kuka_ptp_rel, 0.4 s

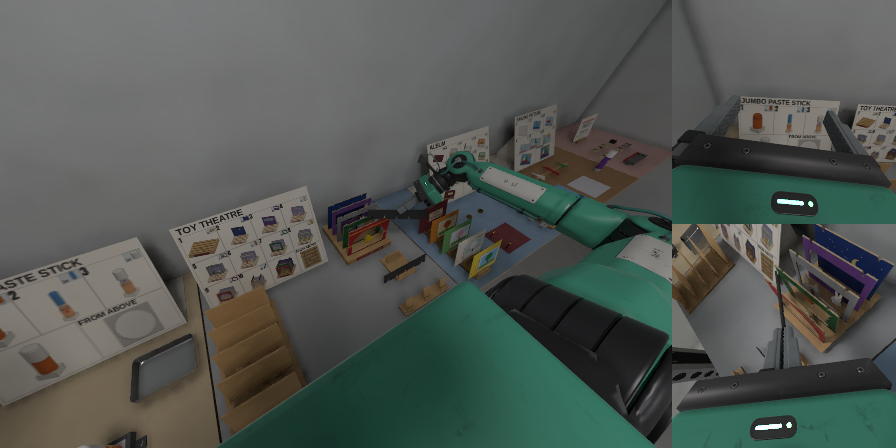R joints -22 77 18 98 -61 68 -57, 488 -501 235, 29 64 -71, 81 -56 -18, 2. L joints 13 36 49 132 -116 91 -8, 467 516 483, 95 -11 -29, -13 -99 -5, 110. Torso joints 736. Base. Head -30 46. Camera 123 -41 728, 60 -35 -72, -50 -86 0

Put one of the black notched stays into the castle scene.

R: PTP_REL {A1 -3.08, A2 0.19, A3 2.86, A4 5.64, A5 -11.13, A6 -13.01, A7 18.71}
R: GRIP(0.0)
